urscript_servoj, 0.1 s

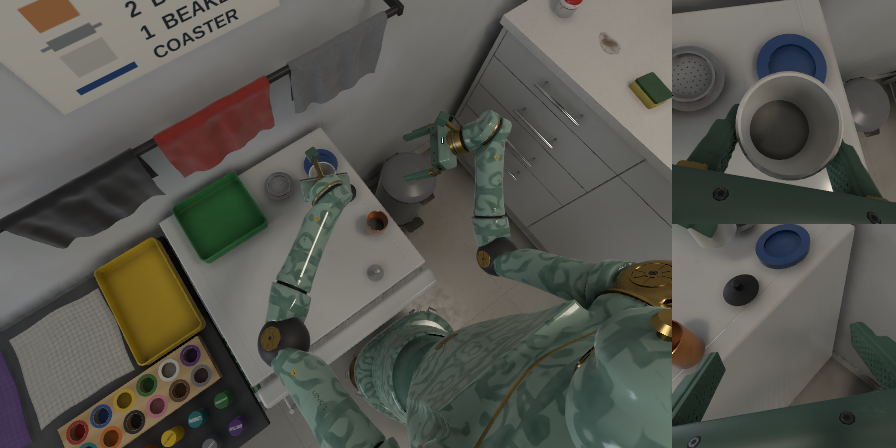R joints 34 -7 28 94 164 129 68, 560 -225 955, 46 60 -65, 79 -61 -1, 110. L joints 72 11 -75 71 67 -74 56, 633 0 958, 51 -24 -83, -42 -91 0, 65. Torso joints 370. Base. Camera 299 198 1795, 25 -18 -95, -57 -82 0
servoj([0.6015, -0.1234, 0.4864, 1.6426, 2.8545, 2.2469, 1.1940]) # right
rq_move(0) # right
servoj([1.2618, 0.1976, -1.3061, 1.2382, 1.1629, -1.2884, 0.9849]) # left
rq_move(105) # left
set_torso([0.370])
set_base([0.000, 0.000, 0.0000])

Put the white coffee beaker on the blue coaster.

servoj([0.6420, -0.1321, 0.5231, 1.5646, 2.8296, 2.2401, 1.1221]) # right
servoj([1.2670, 0.1684, -1.3050, 1.1867, 1.1569, -1.2657, 0.9606]) # left
rq_move(112) # left
set_base([0.000, 0.000, 0.0001])
